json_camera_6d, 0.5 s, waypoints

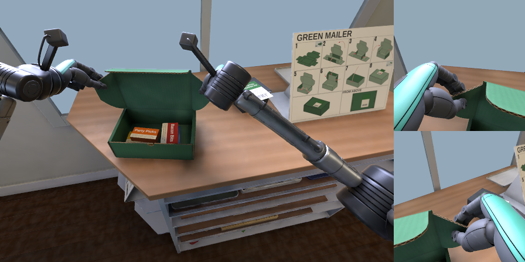R 21 -120 518, -43 17 89, 62 -66 43, 0, tips 14 38 124, 23 52 125, 7 51 126, -10 43 56, -22 42 51. L -270 -133 520, 47 17 87, 56 70 -44, 0, tips 14 -41 124, 23 -54 125, 6 -54 125, -10 -43 56, -22 -42 51. Base. Head 0 42. Camera 473, 0 -69 -73
{"right": {"position": [0.021, -0.120, 0.518], "rotation": [-0.653, -0.736, -0.179, 0.621, -0.656, 0.429], "gripper": 0.000, "thumb": [0.014, 0.038, 0.124], "index": [0.023, 0.052, 0.125], "middle": [0.007, 0.051, 0.126], "ring": [-0.010, 0.043, 0.056], "little": [-0.022, 0.042, 0.051]}, "left": {"position": [-0.270, -0.133, 0.520], "rotation": [0.683, -0.693, -0.232, 0.560, 0.700, -0.443], "gripper": 0.000, "thumb": [0.014, -0.041, 0.124], "index": [0.023, -0.054, 0.125], "middle": [0.006, -0.054, 0.125], "ring": [-0.010, -0.043, 0.056], "little": [-0.022, -0.042, 0.051]}, "base": [0.000, 0.000, 0.000], "head": [0.001, 0.732]}

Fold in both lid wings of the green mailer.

{"right": {"position": [-0.001, -0.097, 0.508], "rotation": [-0.375, -0.913, -0.163, 0.856, -0.408, 0.317], "gripper": 0.000, "thumb": [0.016, 0.050, 0.120], "index": [0.023, 0.048, 0.123], "middle": [0.005, 0.041, 0.120], "ring": [-0.011, 0.042, 0.056], "little": [-0.022, 0.042, 0.051]}, "left": {"position": [-0.252, -0.108, 0.510], "rotation": [0.419, -0.886, -0.196, 0.820, 0.463, -0.337], "gripper": 0.000, "thumb": [0.016, -0.053, 0.119], "index": [0.022, -0.048, 0.123], "middle": [0.006, -0.044, 0.121], "ring": [-0.011, -0.043, 0.056], "little": [-0.021, -0.041, 0.052]}, "base": [0.000, 0.000, 0.000], "head": [0.001, 0.732]}
